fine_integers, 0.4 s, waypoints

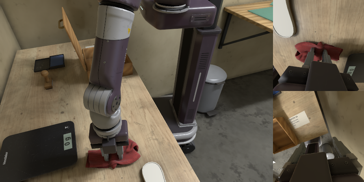R 328 -198 208, 0 0 -100, 0 -100 0, 94. L 301 585 21, 0 0 -100, 100 -1 0, 30. Base. Camera 256 887 519, -7 -75 -66, -99 11 -2
32847,-19789,20754,31405,-7,-21,9400,30105,58542,2054,22370,22048,-97,2958,0,0,0

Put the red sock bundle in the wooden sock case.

32895,-19721,20758,31400,2,-24,9400,30085,58524,1763,22341,22013,-53,1506,5,-3,-1
